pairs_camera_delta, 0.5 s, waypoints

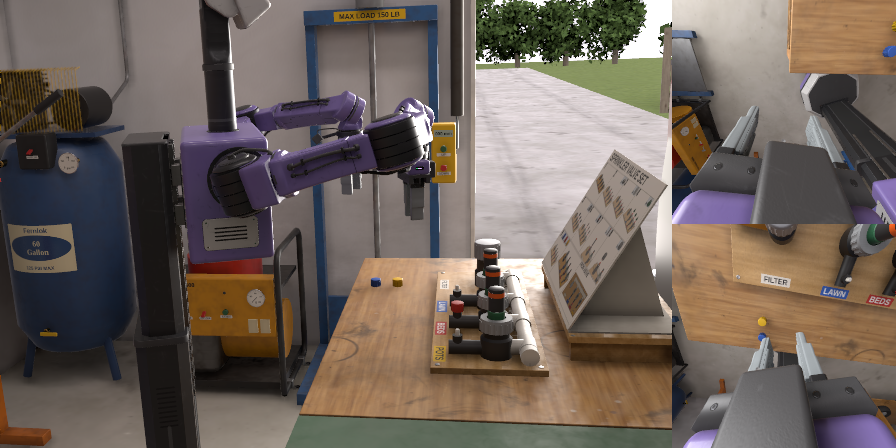R 175 -26 1669, 4 97 23, 19 22 -96, 35. L 42 -98 1989, 4 97 23, -32 23 -92, 69. Base. Camera 553, -4 -97 -23

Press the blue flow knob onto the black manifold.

R: position x=-36 y=+38 z=+38 rotation rx=+0.0 ry=+0.0 rz=+0.0 grip=+15 | L: position x=+0 y=+0 z=+0 | base forward=+0 left=+0 turn_left=+0.0
